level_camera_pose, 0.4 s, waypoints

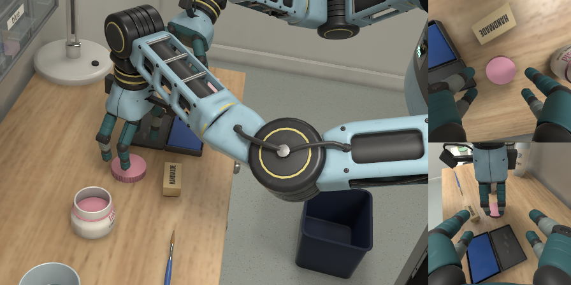R -18 556 840, -40 53 -74, -88 0 48, 85, tips 19 -51 131, 19 51 131, -19 50 131, -19 -51 131. L -64 626 724, 0 100 2, -45 2 -89, 72, tips 19 44 131, 19 -44 131, -19 -44 131, -19 44 131. Camera 691, 8 64 76, 99 -13 0
R495639460460553426412500548085t500500500i500500500m500500500r500500500 L484657431500600502455502411072t500500500i500500500m500500500r500500500

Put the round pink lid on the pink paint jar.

R495639460460553426412500548086 L484657432500600500455500410072
